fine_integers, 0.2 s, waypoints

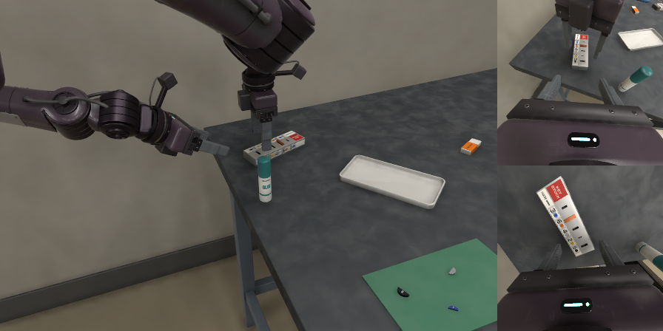R 590 -231 57, 0 0 -100, -87 -49 0, 74. L 496 -148 87, 63 -53 -58, -64 -77 0, 74. Camera -137 -425 478, 79 25 -55, 26 -96 -6
58950,-23094,5712,-27092,15868,18,7389,49581,-14808,8688,23855,-8662,12359,7400

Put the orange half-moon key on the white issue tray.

59677,-23782,5871,-25216,18716,36,3389,49533,-14826,8679,23813,-8622,12384,7400
